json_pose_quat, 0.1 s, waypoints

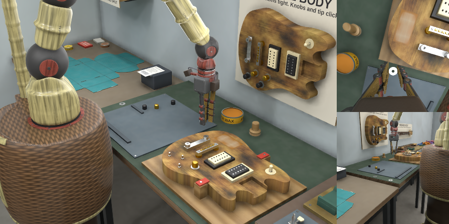R 561 -75 915, 0 0 -100, -89 -46 0, 25. Base. Camera -166 -1270 1695, 38 79 -47, 90 -44 -2
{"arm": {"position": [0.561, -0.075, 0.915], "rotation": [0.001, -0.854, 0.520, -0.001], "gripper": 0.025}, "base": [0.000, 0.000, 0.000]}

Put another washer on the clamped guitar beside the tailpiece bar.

{"arm": {"position": [0.508, -0.107, 0.930], "rotation": [0.000, -0.855, 0.519, 0.002], "gripper": 0.000}}
